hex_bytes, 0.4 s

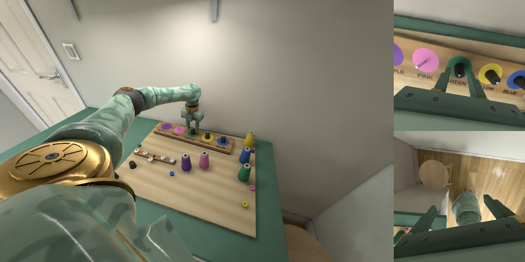R 446 326 -123, 0 100 -1, 3 -1 -100, 110. L -23 474 604, 0 100 0, 92 0 -38, 40. Base. Head 48 39. Camera 546, 0 63 78, 100 0 0

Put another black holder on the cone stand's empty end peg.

80080080080080080000050C66A60D800800800A2A800800800800800
